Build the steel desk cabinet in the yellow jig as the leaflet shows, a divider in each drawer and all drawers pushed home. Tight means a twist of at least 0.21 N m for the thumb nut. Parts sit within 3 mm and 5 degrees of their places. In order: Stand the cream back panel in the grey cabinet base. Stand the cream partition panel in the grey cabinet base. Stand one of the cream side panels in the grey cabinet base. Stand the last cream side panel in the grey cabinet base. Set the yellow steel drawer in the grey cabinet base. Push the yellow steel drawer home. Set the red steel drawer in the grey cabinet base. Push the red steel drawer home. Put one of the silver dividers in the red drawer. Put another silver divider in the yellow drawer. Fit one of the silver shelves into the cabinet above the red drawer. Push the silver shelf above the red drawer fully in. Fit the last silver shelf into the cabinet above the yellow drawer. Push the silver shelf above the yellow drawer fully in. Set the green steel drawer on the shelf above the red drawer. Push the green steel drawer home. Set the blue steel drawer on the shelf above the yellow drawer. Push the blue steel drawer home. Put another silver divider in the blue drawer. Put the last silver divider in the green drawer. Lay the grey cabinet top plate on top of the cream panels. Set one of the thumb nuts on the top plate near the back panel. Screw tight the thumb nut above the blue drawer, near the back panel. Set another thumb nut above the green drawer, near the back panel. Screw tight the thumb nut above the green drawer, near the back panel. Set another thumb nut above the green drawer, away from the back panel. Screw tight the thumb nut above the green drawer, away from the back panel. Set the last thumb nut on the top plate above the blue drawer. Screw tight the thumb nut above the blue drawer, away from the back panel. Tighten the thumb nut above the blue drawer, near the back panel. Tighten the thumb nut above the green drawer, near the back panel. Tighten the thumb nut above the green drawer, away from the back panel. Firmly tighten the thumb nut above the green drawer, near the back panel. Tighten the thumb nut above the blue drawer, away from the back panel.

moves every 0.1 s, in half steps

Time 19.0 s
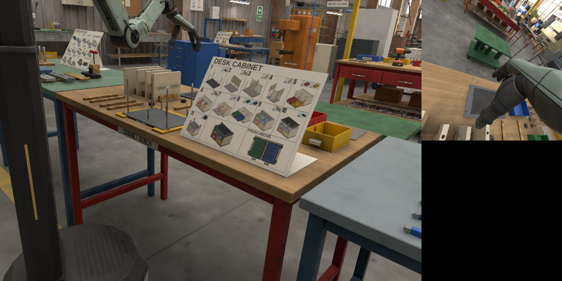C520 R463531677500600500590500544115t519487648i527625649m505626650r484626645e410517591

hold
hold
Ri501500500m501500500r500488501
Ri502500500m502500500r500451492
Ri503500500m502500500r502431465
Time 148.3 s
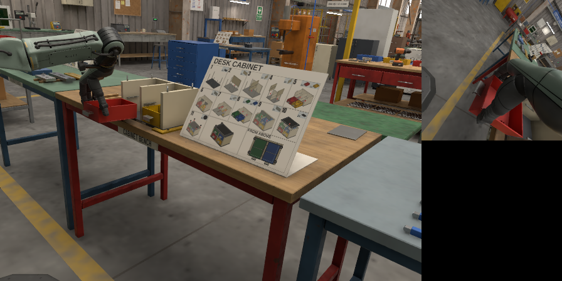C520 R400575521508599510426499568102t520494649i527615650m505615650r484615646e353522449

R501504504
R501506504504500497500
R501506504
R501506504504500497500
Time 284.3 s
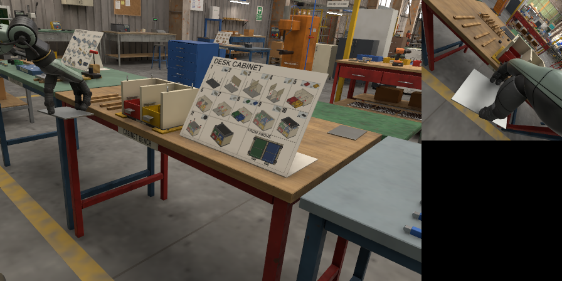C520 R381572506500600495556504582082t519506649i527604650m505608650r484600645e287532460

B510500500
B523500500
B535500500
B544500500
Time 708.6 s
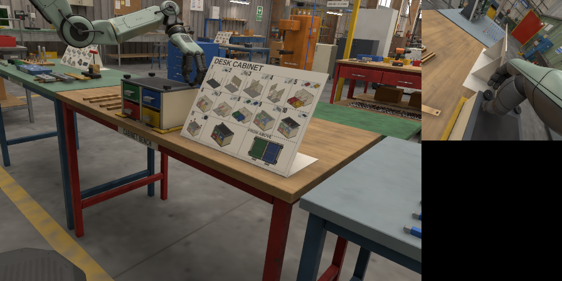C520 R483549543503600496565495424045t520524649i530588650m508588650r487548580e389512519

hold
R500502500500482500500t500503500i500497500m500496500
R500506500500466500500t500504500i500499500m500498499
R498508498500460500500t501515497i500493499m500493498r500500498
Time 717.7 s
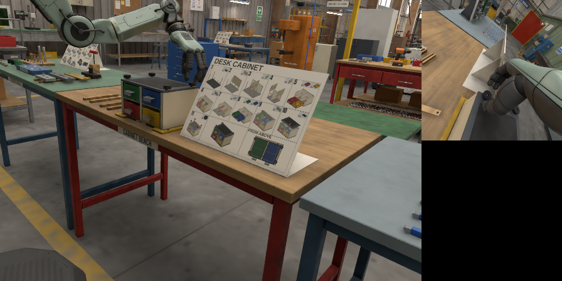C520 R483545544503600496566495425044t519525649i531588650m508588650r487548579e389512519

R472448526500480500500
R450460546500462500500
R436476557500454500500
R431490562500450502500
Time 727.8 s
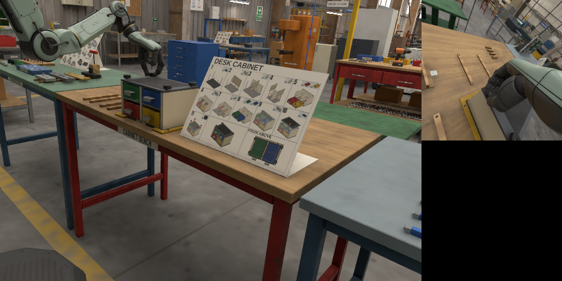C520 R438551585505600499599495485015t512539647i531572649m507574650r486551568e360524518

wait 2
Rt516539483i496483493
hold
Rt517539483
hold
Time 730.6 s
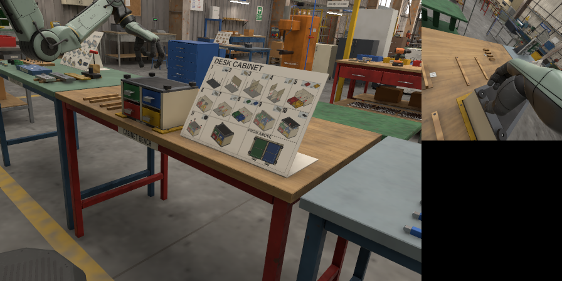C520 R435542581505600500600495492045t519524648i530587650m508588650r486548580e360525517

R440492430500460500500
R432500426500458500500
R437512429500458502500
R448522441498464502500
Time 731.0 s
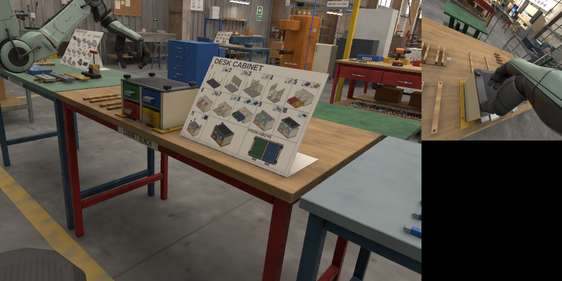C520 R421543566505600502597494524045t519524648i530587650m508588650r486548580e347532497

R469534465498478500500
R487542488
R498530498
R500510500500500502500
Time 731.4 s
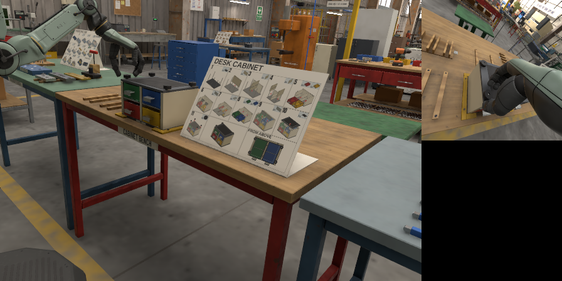C520 R418549563505600502595494530045t519524648i530587650m508588650r486548580e341533487

hold
hold
hold
hold
hold
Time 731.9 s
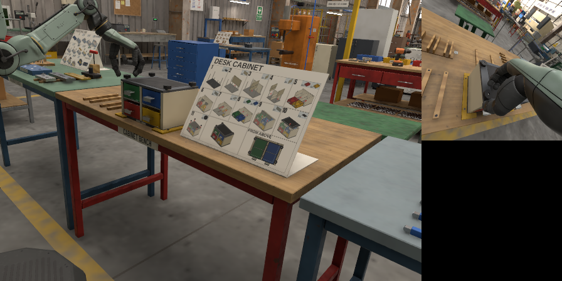C520 R418549563505600502595495530045t519524648i530587650m508588650r486548580e341533488

R500508500t500503500i500497500m500497500
R500514500t500504500i500499500m500498500
R500510500t501517497i499493499m500492498r500500498
R500504500t500501500i500499500m500498500r500500501
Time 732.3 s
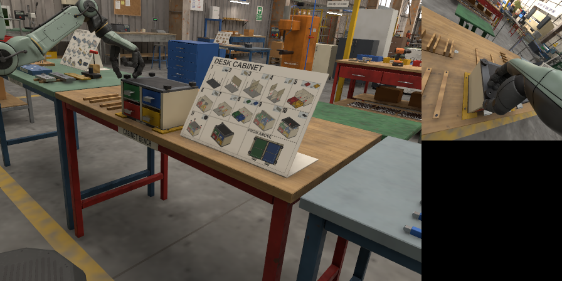C520 R418551563505600502595495530034t520531648i530584649m508584649r487548579e341533487

Rt500500501i501497501m500496501r500500501
Rt500494501i501498501m500497501r500500501
Ri500495500m500495500
Rt500498500i500494500m500495500
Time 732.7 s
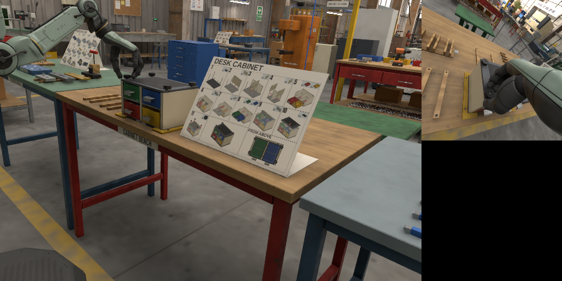C520 R418551563505600502595495530032t520529648i531580650m508579650r487548580e340533487

Ri500494500m500495500
Ri500494500m500495500
Ri500496500m500495500
Rt500508499i499495499m500496499r500500499
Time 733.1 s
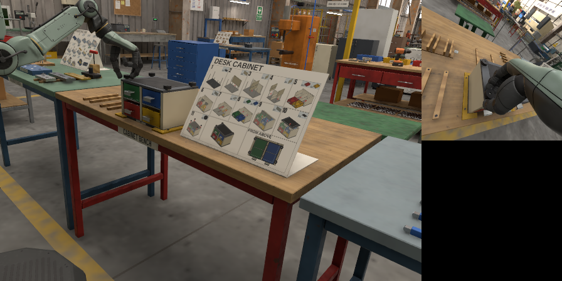C520 R418551563505600502595495530027t519528649i531574651m508573650r487548580e340533487

Rt502524494i498489496m500490495r500500497
Rt504536487i497482492m499484491r500500496
Rt504536486i497480492m499483491r500500496
Rt505536486i496479492m499481491r500500497
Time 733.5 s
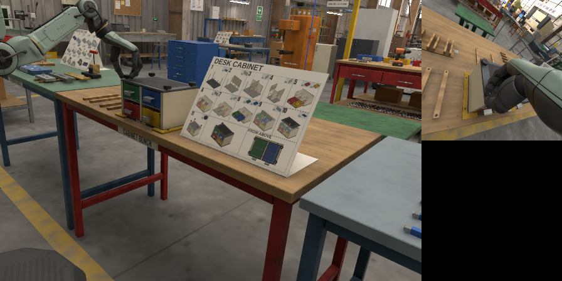C520 R418551563505600502595495530017t519536647i531573650m508572649r487548575e340533487

Rr500500497
Ri496478492r500500497
Rr500501497
Rr500501497
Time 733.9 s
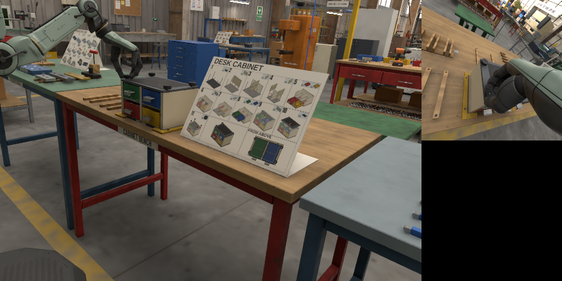C520 R418551562505600502595495530017t519536648i532572650m509571649r487549571e340533487

R498500500500504500500
R498500500500524500500t505536485r500501497
R496500503500546500500
R498500502498550500500
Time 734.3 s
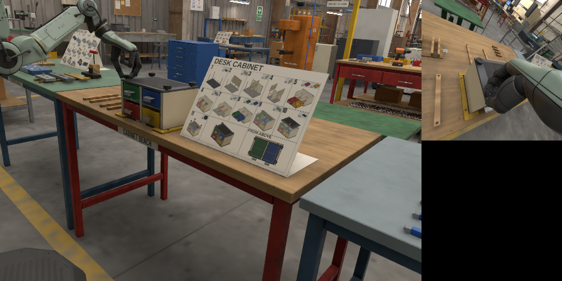C520 R418551563505600501600495508017t516536647i532571650m509572650r486550568e342533490

R498500500498544500500r500502499
R498498500500534500500t511536485
R498498500500526500500
Rt513536486i495481492m497479490
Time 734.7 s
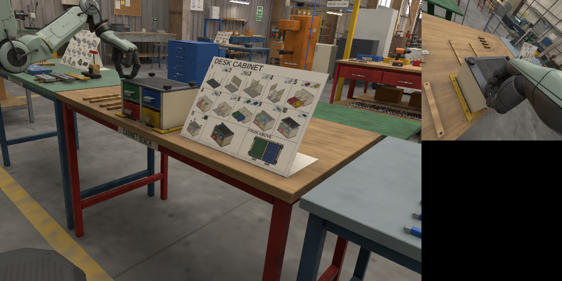C520 R418551563505600500599495484017t514536647i532570650m510573650r486552567e345532496

R498500498498504500500
Rt514536485m497479489
hold
hold
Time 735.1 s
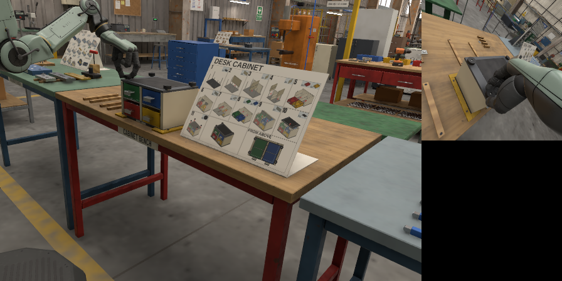C520 R418551563505600499599495484016t515536647i531571650m505571649r486552567e345532496

R500498498500500500500t514536485i497480491m501481491
hold
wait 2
Rt512533488i495482492m500483491
Rt506516496i497492497m500492497
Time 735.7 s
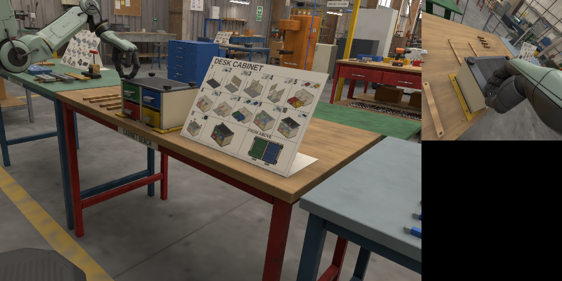C520 R418551563505600499599495485016t517536648i533571650m507571650r486552567e345532496

Rt499500500i500501500m500500501
Rt499500500m500501500
Rt500500499
Ri500501500m500500499
R500500500t501499500i500501500m500501500
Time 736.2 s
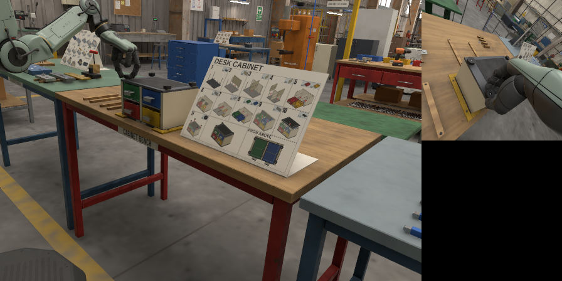C520 R418551563505600499599495484021t516533647i533573650m506574650r486552567e345532496

Rt502495500i500506499m500506499r500499502
Rt503491501i499511500m501512499r500498506
Rt502490501i498513500m501512500r500499506
Rt501495501r500499507
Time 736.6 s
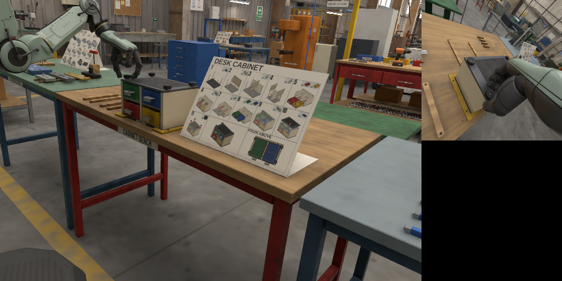C520 R418551563505600499599495484040t519525648i532584650m507585649r487550573e345532496

Rt501499500r500499506
Rt501501500m501501500r500498505
hold
hold
R500496500
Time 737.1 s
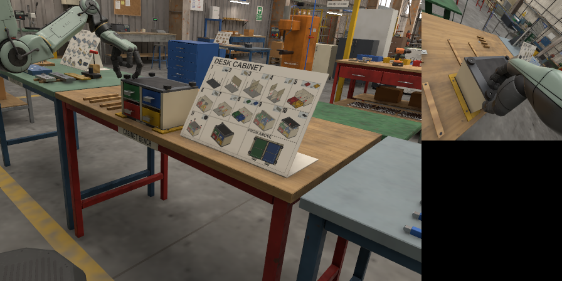C520 R418551563505600499599495484045t519524648i531588650m508588650r487548579e345532496

R500492498500502500500
R500490498
R500492500
R500496500
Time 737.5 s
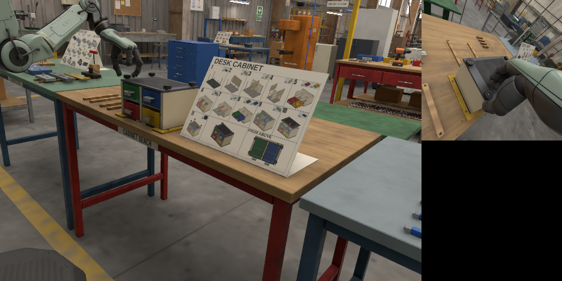C520 R418549563505600499598495483045t519524648i531588650m508588650r487548579e346532497

hold
hold
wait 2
R500502500500476500500t500503500i500497500m500497500
R500504500500452500500t500504500i499499500m500498500
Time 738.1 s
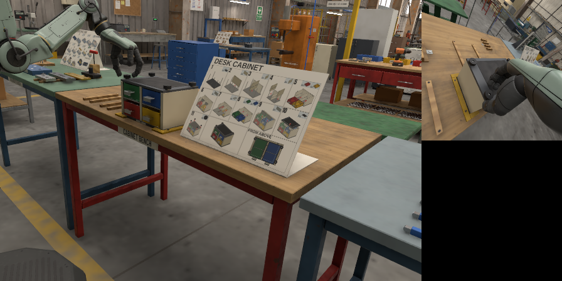C520 R418550563505600499600495496042t520526648i531586650m508586650r487548579e345532495

R499506496500444500500t501516497i499493499m499493498r500500498
R499506496502444500500t500501500i500499500m500498500r500500501
R500506498502444500500t500505500i500497500m500497500r500501500
R500504500502448500500t501513497i499493499m500493498r500501497
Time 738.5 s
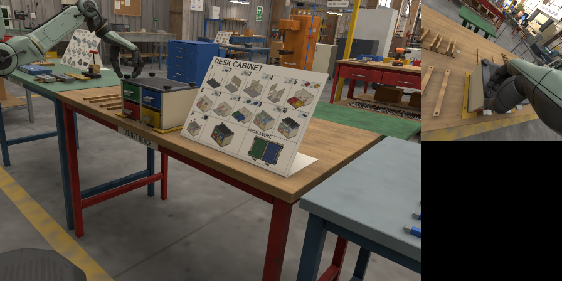C520 R418551563505600502592495538030t520534648i530582649m508582649r487549579e340533487

R502502500502468500500t503527492i499486497m499486496r500500496
Rt504534487i498483495m499483494r500500497
Rt503532486r500500497
Rt503534486i498483495m500486495r500500497
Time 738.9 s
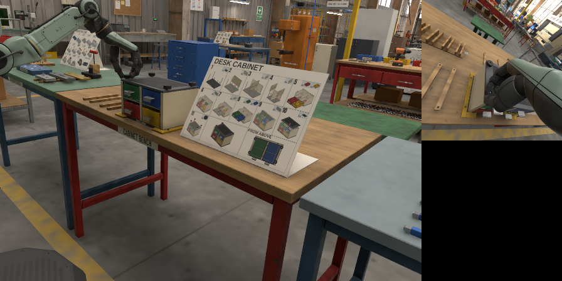C520 R417551562504600503588495546018t521539647i530577648m507575647r487549574e339533485

Rr500500497
Rr500501497
Rt503534485r500501497
hold
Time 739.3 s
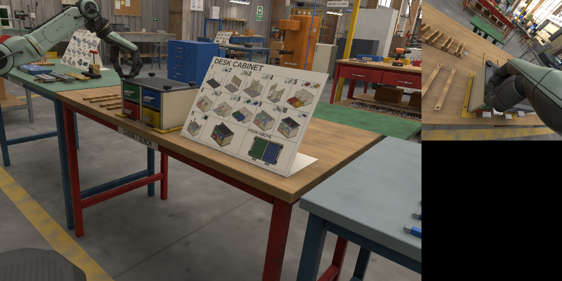C520 R418551562504600503589495546017t521539647i531576649m508574648r487550570e339533485

R502500502500504500500m499486494r500501497
R503500504500526500500
R503500504500548500500
R502500502500554500500
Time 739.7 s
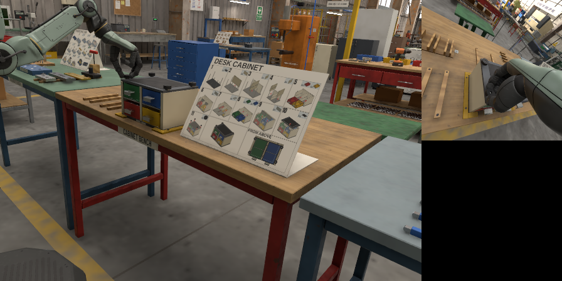C520 R417551563505600502597495524017t517539647i531575649m507575649r486551568e340533487

R504500501500552500500
R504500499500548500500
R504500499498544500500t510534485m500483492r500501500
R504500499498534500500
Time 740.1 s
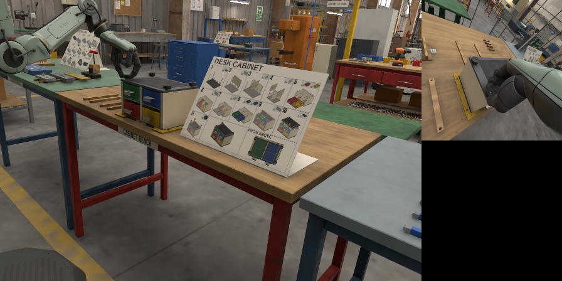C520 R417551563505600500600495491016t513540647i531574649m508576649r486551568e344532494

R504498497500524500500t513534485
R504498497500514500500
Rt515534485
hold
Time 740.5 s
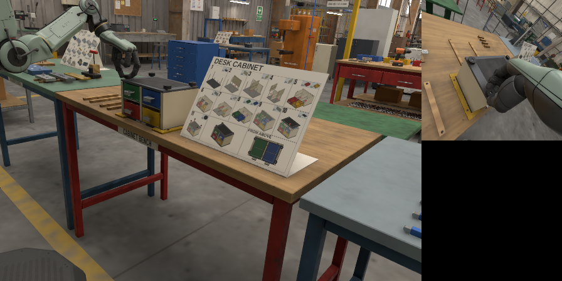C520 R417551563505600500599495484016t514540647i532574649m508576648r486552568e345532496

hold
Rt515534485
hold
Rt516535484
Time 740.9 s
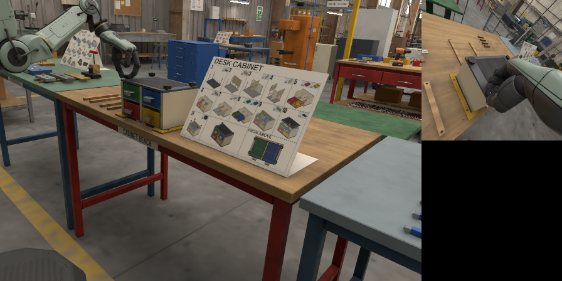C520 R417551563505600499599495485016t515539647i532574649m508575648r486552568e345532496

hold
R502500500500500500500
hold
R502500500t516534484i496484494
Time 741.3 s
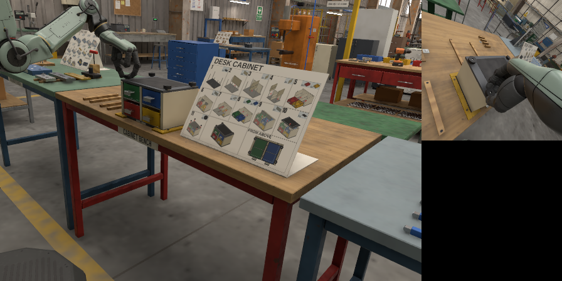C520 R417551563505600499599495486017t516540647i532575649m508575648r486552568e345532496

hold
Rt513530488i497486495m499486494
Rt505513496i498494498m500494497
Rt499500500i500499500m501500500
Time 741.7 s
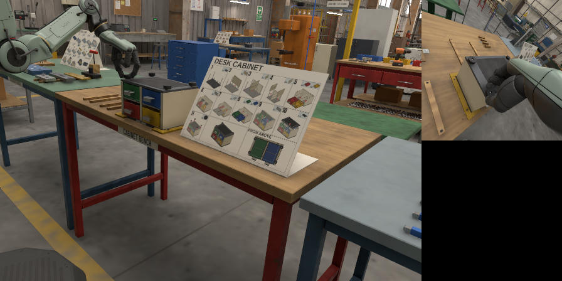C520 R417551563505600499599495486018t517539647i532575649m508576648r486552568e345532496

Rt499499500i500501500m500501500
hold
Rt501500500i500501500m500501500
Rt501499500i500502500m500502500
Rt502493500i500507500m500507500r500499502
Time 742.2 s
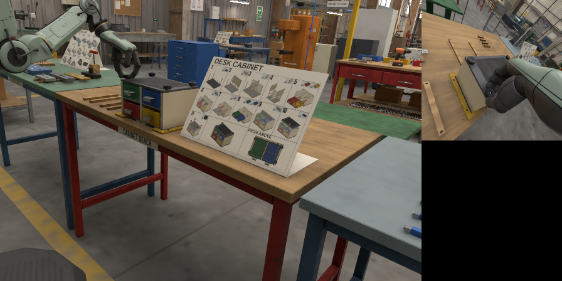C520 R417551563505600499599495485023t516536647i532577649m508578649r486552568e345532496

Rt504487501i500513501m500511501r500498506
Rt503489501i499510501r500499506
Rt501495501i499504501m500503501r500499507
Rt500499500i499499500r500499506
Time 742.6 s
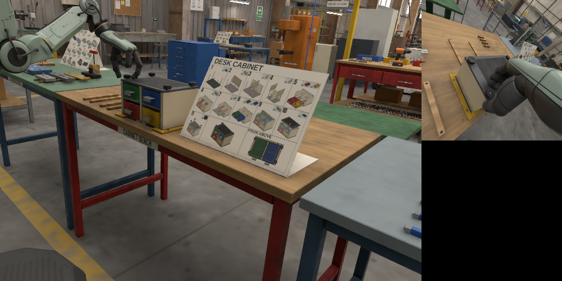C520 R418551563505600499599495485045t519524648i531589650m508588650r487550575e345532496

hold
Rr500499502
Rr500499501
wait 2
R502496500
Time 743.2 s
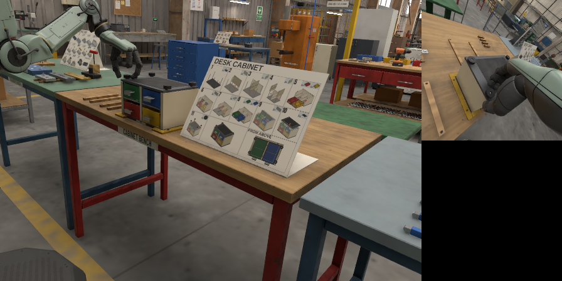C520 R418551563505600499599495485044t519525648i531588650m508587650r487548579e345532496

R502492500500502500500
R502490500
R500490500
hold
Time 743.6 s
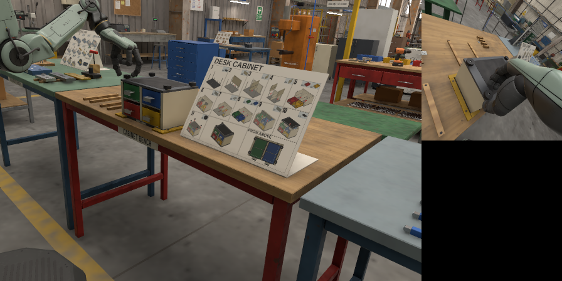C520 R418549563505600499599495484044t519525648i531588650m508587650r487548579e346532497

hold
hold
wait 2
R502478500
R505458505500498500500
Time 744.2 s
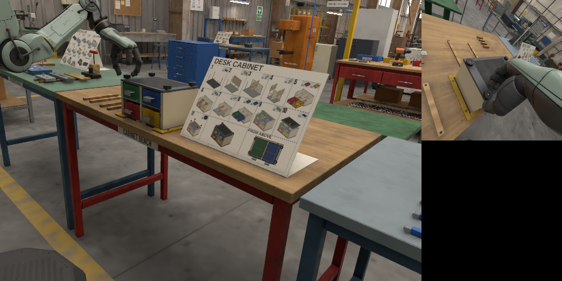C520 R418549563505600499599495484044t519525648i531588650m508587650r487548579e346532498

R526460528500484500500
R546474550500470500500
R562490565500460500500
R567500570500456498500
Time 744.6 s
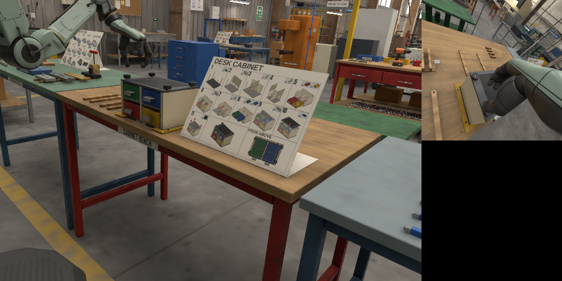C520 R427541573504600500600496504044t519525648i531588650m508587650r487548579e353529506

R562510567502458498500
R552518557502464500500
R533532532502478500500
R513540512
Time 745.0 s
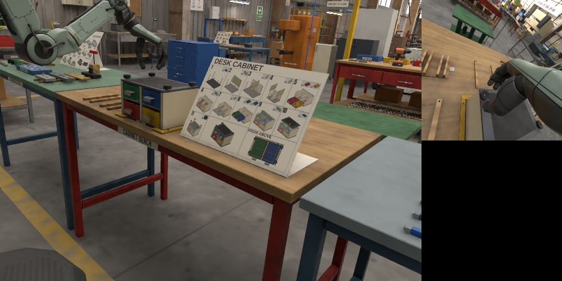C520 R438545584504600500596496529044t519525648i531588650m508587650r487548579e360527511

R500530502
hold
hold
hold
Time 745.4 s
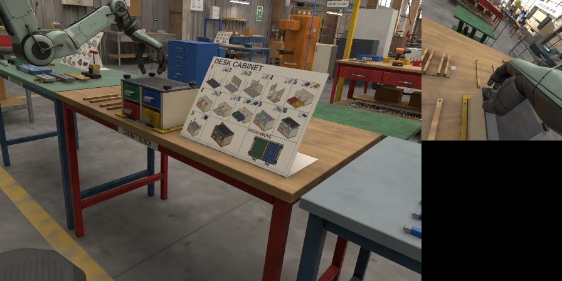C520 R438549585505600501595495530044t519525648i531588650m508587650r487548579e359527509

hold
hold
hold
R500508500500498500500t500503500i500497500m500497500
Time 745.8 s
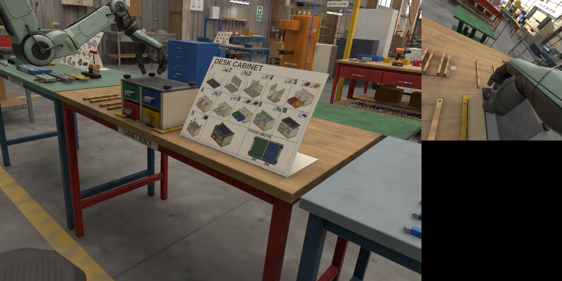C520 R438549585505600502595495530044t519525648i531587650m508587650r487548579e358528509

R500514500t501503500i500498500m500498500
R502510500t501516498i499492499m500492498r500501498
Rt500501500i500498500m500498500r500500501
R500500500t500500501i500496501m500496501r500500501
